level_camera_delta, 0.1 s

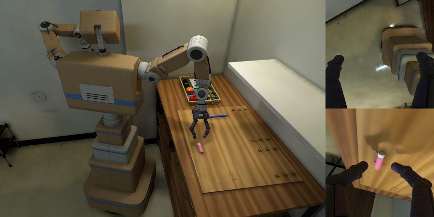R 212 815 828, -2 88 -47, 94 18 29, 40, tips 0 -29 146, 0 28 146. L -530 717 1413, 0 100 0, 98 0 -20, 126, tips 0 75 146, 0 -74 147. Base. Camera 882, 1 60 80, 100 -1 0

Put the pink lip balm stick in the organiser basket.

R502506469501512486500t500500500i500500500 L500500500 B500500500
